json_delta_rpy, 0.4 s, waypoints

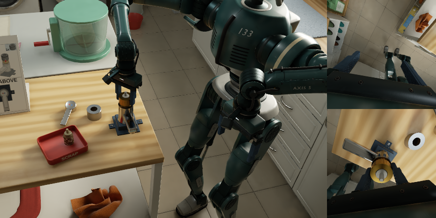R 423 -172 133, 0 0 -100, 44 -90 0, 50. L 346 305 287, 0 0 -100, 0 -100 0, 110. Base. Camera 950 747 1023, -46 -59 -66, -82 56 7

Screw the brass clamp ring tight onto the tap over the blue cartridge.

{"right": {"position": {"x": -0.9, "y": -0.3, "z": -0.9}, "rotation": {"roll": -0.4, "pitch": 0.3, "yaw": -49.1}, "grip": 0.34}, "left": {"position": {"x": 0.3, "y": -0.3, "z": 0.0}}}
